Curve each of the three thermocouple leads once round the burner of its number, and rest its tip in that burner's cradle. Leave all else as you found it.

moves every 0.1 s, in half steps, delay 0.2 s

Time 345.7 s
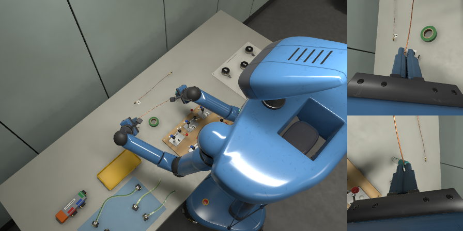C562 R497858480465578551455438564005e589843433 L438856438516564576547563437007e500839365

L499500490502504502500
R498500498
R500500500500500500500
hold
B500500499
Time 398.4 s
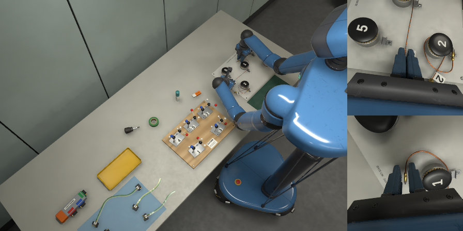C562 R604898577500600500564500423019e644829508 L586895529551568552572500430007e581835425

hold
hold
R500494500
R500488500500504500500
R500484500500520500500
R500484500500540500500
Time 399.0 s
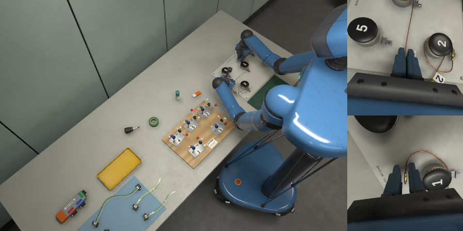C562 R605898577500600500564500423019e644829508 L586895529551568552572500430007e581835425

R500488500500568500500
R500492500500590500500
R500496498500600500500
R502498498500602500500
R502498500500600500500
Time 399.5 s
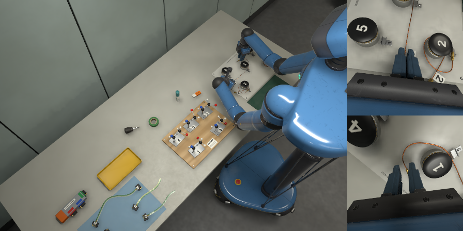C562 R605894577500600500510500400019e644829508 L586895529551568552572500430007e581835425

R500498500500600500500
R500498500500602500500
R500500500500602500500
R500500500500602500500
R500500498500602500500
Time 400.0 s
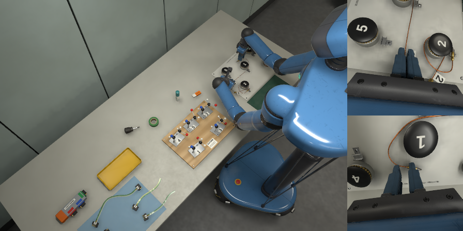C562 R605894577500600500430500429019e645829508 L586895529551568552572500430007e581835425

R500500498502602500500
R500502498502600500500
R502502500500600502500
R502502500500600502500
R500504500500598500500
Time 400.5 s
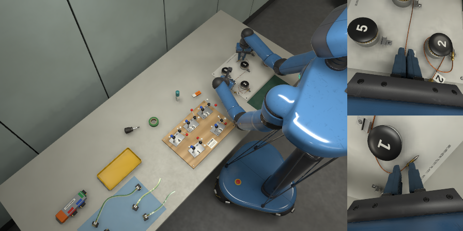C562 R605895576500600500402500518019e645830507 L586895529551568552572500430007e581835425

R500504500500592500500
R500506500500566500500
R500510498500536500500
R500512498500514500500
R500512500
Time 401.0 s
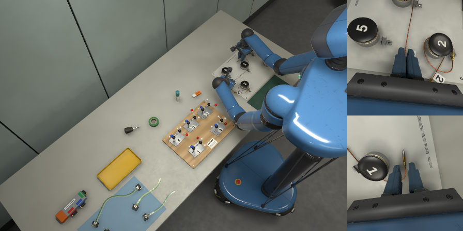C562 R605896577500600500448500585019e645829508 L586895529551568552572500430007e581835425

R500508500
R500504500500500500481
hold
hold
hold
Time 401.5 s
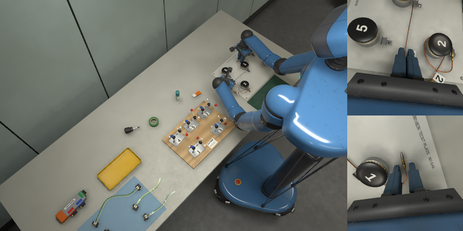C562 R605898576500600500454500589019e644829508 L586895529551568553572500430007e581835425

hold
hold
hold
hold
hold
hold
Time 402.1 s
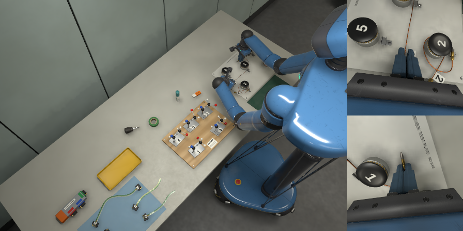C562 R605898576500600500454500589005e644829508 L586895529551568553572500430007e581835425

hold
hold
R500500500
R500496500
R500494500
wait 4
R500500500500488500500
R498500498500474500500 L502500502
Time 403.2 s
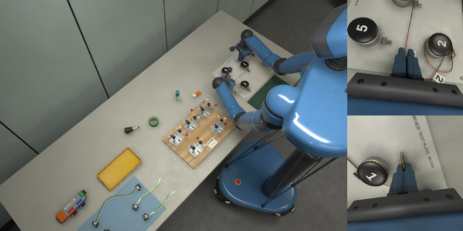C562 R605898576500600500453500589005e644829508 L586895529551568552572500430007e581835425

R496500496500458500500
R492500496500446500500 L504498504
R488500493500442500500 L506498504
R485500489500442500500 L506500506
R485498485500442500500 L506500508
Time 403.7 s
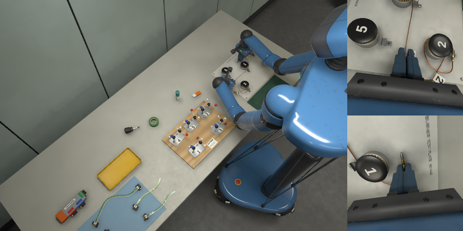C562 R604898576500600500429500571005e644829508 L587895530551568552572500430007e581834426

R483498485500440500500 L508500508
R485498483500440500500 L508500508
R487498481500442500500 L506500508
R487498479500442500500 L506498508
R489498479498440500500 L506498508
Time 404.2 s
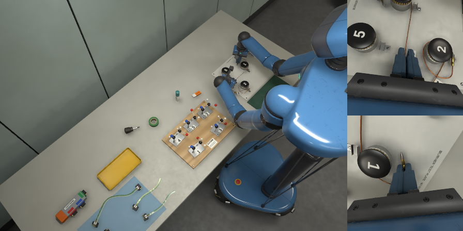C562 R600898572500600500402500522005e643830505 L589895532551568552572500430007e582834427

R491496478498440500500 L508498508
R493494478500442500500 L508500508
R497494476500442500500 L508500508
R499494476500440500500 L509500510
R499496476500440500500 L509500510
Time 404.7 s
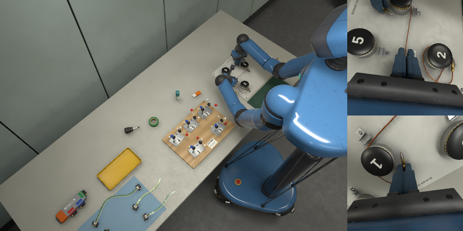C562 R597897566500600500406500467005e643832501 L591895534551568552572500430007e582833429

R501498476500442500500 L506498508
R505498478500442500500 L506498508
R507498478500442500500 L509500510
R509498477500440500500 L509500510
R511500479498440500500 L509498510
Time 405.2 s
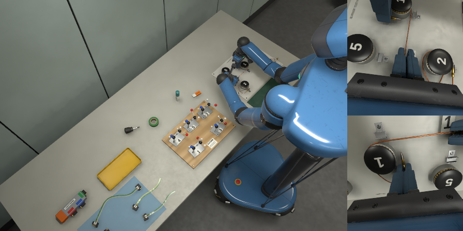C562 R597896560500600500438500421005e646835496 L593895536551568552572500430007e583832431

R511500481498442500500 L509500510
R515500481500442500500 L509500510
R517498483500440500500 L509498510
R517498485500440500500 L509498510
R519500487500442500500 L511500509
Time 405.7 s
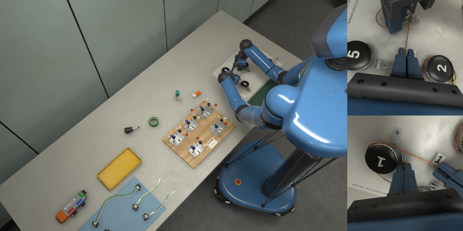C562 R600896554500600500490500401005e649838491 L596895539551568552572500430007e583830434

R521500489500442500500 L511498509
R522500491500440500500 L509496510
R524500493500440500500 L509496510
R524500495500442498500 L511496511
R524500497500442498500 L511496511
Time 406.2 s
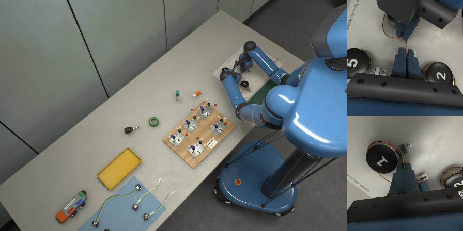C562 R606895551500600500545500411005e653839487 L598895541551568552572500430007e584829436

R524500501500440500500 L509496510
R524500503500442500500 L509496510
R522500503500448500500 L509496510
R516500503500460500500 L508498508
R504500500500490500500
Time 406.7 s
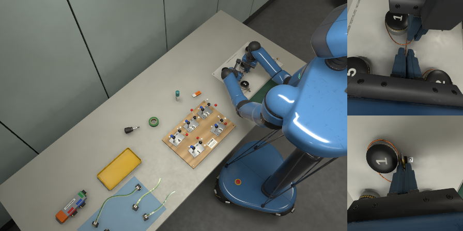C562 R613895551500600500588500452005e657841484 L601894545551568552572500430007e585827440

R494500496500520498500 L500502500
R488500493500538498500 L496502496
R484500493500546500500 L496500496
R486498495500540502500 L498500496
R490498495500528502500 L498500496
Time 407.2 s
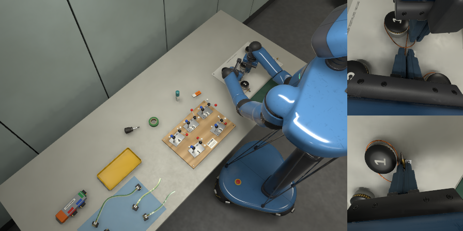C562 R613896550501600500586500449005e657841484 L602894545551568552572500430007e585827440

R494500496500514500500
hold
hold
hold
R498500502 L500502500
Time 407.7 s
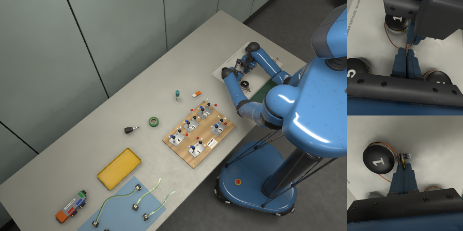C562 R611896549500600500572500431005e656841484 L601894544551568552572500430007e585827439

R498502502 L498504500
R498504500 L498504500
R498506500 L500504500500500500510
R500506500 L500504500500500500506
R500506500 L500504500
hold
